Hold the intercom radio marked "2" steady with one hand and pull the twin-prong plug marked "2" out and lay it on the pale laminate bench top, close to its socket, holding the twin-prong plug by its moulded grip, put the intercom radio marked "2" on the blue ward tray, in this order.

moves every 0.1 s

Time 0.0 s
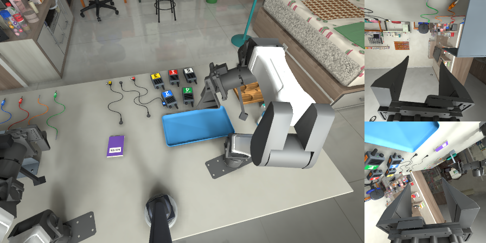C556 R516615350413549509473470408075 L380624323468522592405485471075

hold
R499501501500501499500 L503501502499500498500
R497502504500502498500 L508502504498501496500
R494506509499504496500 L517502509497502492500
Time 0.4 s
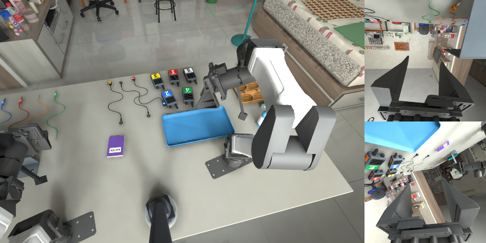C556 R515615351414550510472471409075 L382624324470524592405487472075

R490510515498507494500 L529503516495504487500
R487513519498509492500 L537505520494505483500
R485514521498510491500 L541508521493506481500
R484515520498510491500 L542510521492506480500
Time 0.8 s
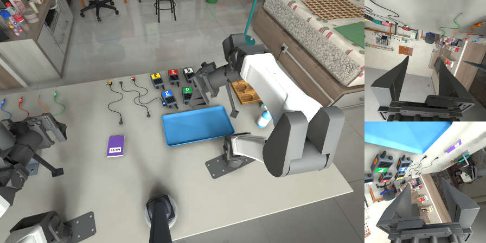C556 R511619357420558517461471413075 L393626330481534592402504478075

R484515520498511491500 L542510522492506480491
R484515519498511491500 L542510522492506480500
R483515520498511491497 L542509521493505480492
R483515519498510491500 L542508520493505480500
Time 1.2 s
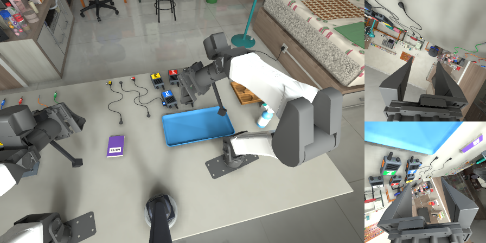C556 R504625365432568527444475421072 L411630339500547588406530485058

R483514519497510491500 L541508519493506481493
R483513520497510491500 L542507520492506480500
R484513520498510491497 L543506522492506480492
R485514519498510491500 L542504523493506480500
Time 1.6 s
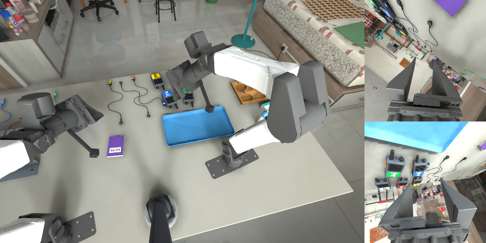C556 R498630373444576533432480430069 L426632347520553583415552487043

R486515519498511491500 L541505522493506480492
R486515520498511491500 L542505521493506480500
R486514520498511491497 L543506521493506480492
R485514520497510491500 L545507521493506480500
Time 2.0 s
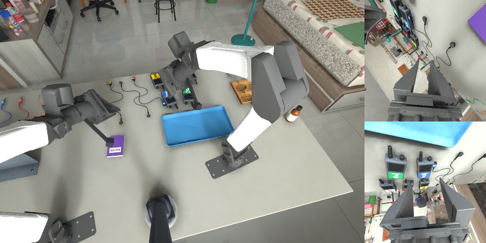C556 R492636380458582538420487441066 L442635355540552576430571488027

R483513520497510491500 L545508520493506480497
R483514520497510491500 L544507520493506481500
R485513520498511491500 L543505519493506481500
R487512518498510492500 L539504518493506482500
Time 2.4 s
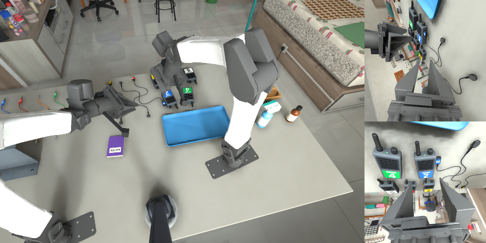C556 R486641388473587540412495452066 L458637363557546568449585486024

R489511515498508493500 L532504516494505485500
R492509510498506495500 L524504512495504489500
R495507507498504496500 L516503509497503492500
L510501505
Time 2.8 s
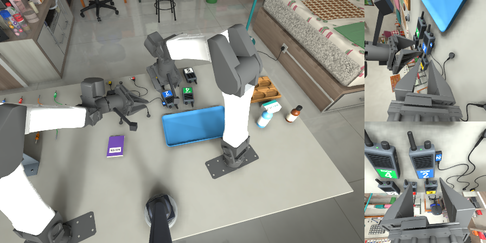C556 R483644391481590540409499459066 L466638367566541562460590483024

hold
R500501500 L502500501500500499500
hold
hold
R500502501500501500500
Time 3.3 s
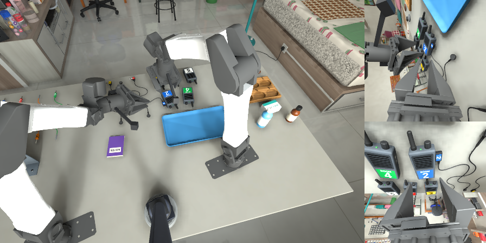C556 R483644391482590540409500459066 L467638368567541562461591483024

R499504501
R497510503501502502500
R496517505501503503500
R495521506500503503500
